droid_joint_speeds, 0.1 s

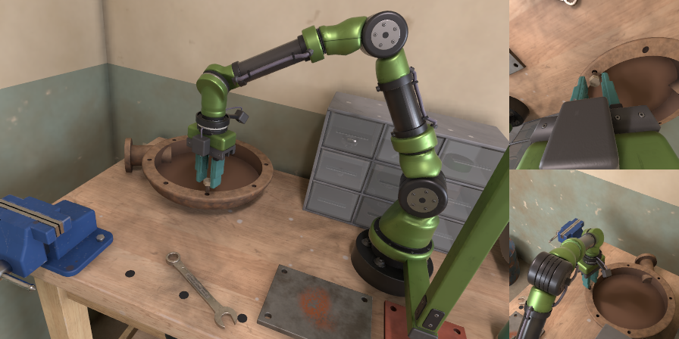R joints 5 27 17 94 -29 71 -83, 438 59 133, 0 0 -100, 98 -20 0, 29. Camera 176 658 542, 22 -84 -50, -94 -33 13

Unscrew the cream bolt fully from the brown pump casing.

[-0.32, -0.03, -0.43, 0.00, 0.23, -0.02, 2.05, 0.69]
